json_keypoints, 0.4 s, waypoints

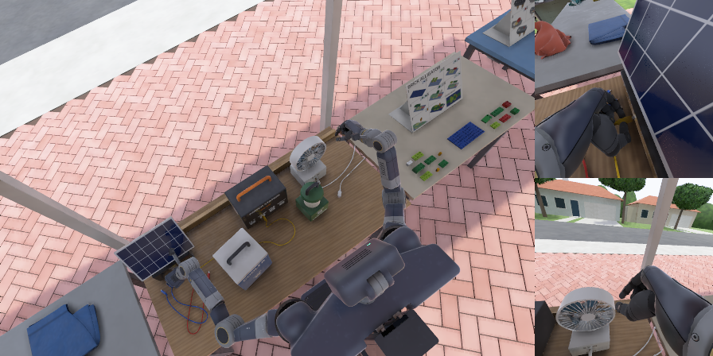R 580 -365 369, 43 40 -81, 87 -43 25, 0, tips 15 35 125, 16 58 125, 6 43 74, -10 40 66, -22 39 60. L 594 569 36, 43 -6 -90, 9 -99 10, 0, tips 16 -35 106, 19 -56 108, 6 -45 62, -10 -43 56, -22 -42 51. Base. Camera 17 205 1426, 47 -17 -87, -53 -84 -13
{"right": {"points": [527.7, -413.7, 465.9, 571.0, -360.8, 366.8, 588.7, -369.7, 371.9], "thumb": [15.0, 35.2, 124.8], "index": [15.8, 58.0, 125.5], "middle": [6.4, 43.5, 74.3], "ring": [-9.8, 40.0, 66.1], "little": [-21.6, 39.3, 59.7]}, "left": {"points": [542.8, 575.4, 144.0, 595.0, 558.5, 36.8, 593.2, 578.7, 34.7], "thumb": [15.6, -35.4, 106.0], "index": [18.6, -56.2, 107.7], "middle": [6.4, -45.3, 62.5], "ring": [-9.8, -42.7, 56.0], "little": [-21.9, -41.9, 50.8]}, "base": [0.0, 0.0, 0.000]}

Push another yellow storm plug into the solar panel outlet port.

{"right": {"points": [528.3, -414.5, 465.4, 571.5, -361.9, 366.1, 589.4, -370.9, 371.2], "thumb": [14.9, 35.5, 124.7], "index": [15.7, 58.0, 125.3], "ring": [-9.8, 40.2, 66.0], "little": [-21.5, 39.2, 59.7]}, "left": {"points": [548.1, 567.1, 147.2, 600.4, 558.0, 39.1, 598.8, 578.0, 38.5], "thumb": [21.6, -58.1, 91.1], "index": [23.6, -34.2, 90.7], "middle": [6.4, -45.0, 63.3], "ring": [-9.9, -42.2, 56.3], "little": [-21.3, -41.1, 51.6]}, "base": [0.0, 0.1, 0.000]}
